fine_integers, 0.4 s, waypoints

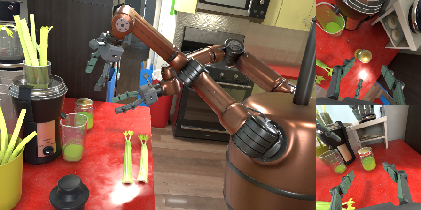R 670 286 111, 47 80 -38, 86 -51 0, 102. L 694 396 243, 44 10 -89, 89 -20 41, 95. Camera -98 959 569, 57 -72 -39, -73 -66 15
66997,28582,11106,-19402,-11041,-13018,10206,69425,39555,24306,22020,18410,6087,9481

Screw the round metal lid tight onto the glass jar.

done
